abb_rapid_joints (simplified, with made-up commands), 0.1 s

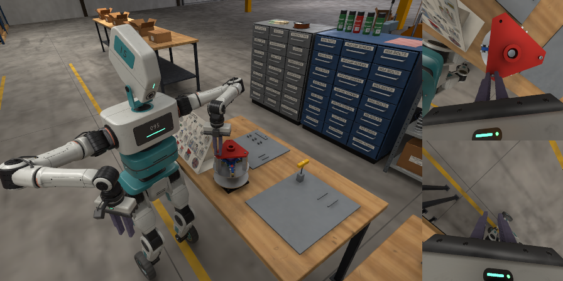R joints 129 66 -121 113 -75 89 -77, 399 -328 1028, 0 0 -100, -86 -50 0, 30. L joints 114 65 -99 135 -73 92 -166, 306 241 1024, -1 0 -100, 83 56 -1, 12. Torso joints 384. Base. Camera 1042 -475 1789, -61 56 -56, 70 72 -5
T_ROB_R: MoveAbsJ [128.7,66.1,-121.4,113.4,-74.7,88.7,-77.4], v10, fine, tool0;
T_ROB_R: g_MoveTo 30.0;
T_ROB_L: MoveAbsJ [113.8,65.4,-98.6,135.5,-73.5,92.4,-166.1], v10, fine, tool0;
T_ROB_L: g_MoveTo 12.2;
Set_torso [384.4];
Set_base [0.0,0.0,0.0];

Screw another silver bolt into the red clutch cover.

T_ROB_L: MoveAbsJ [113.7,65.4,-98.6,135.4,-73.4,92.4,-165.2], v10, fine, tool0;
T_ROB_L: g_MoveTo 23.4;
Set_base [-0.3,0.0,0.0];
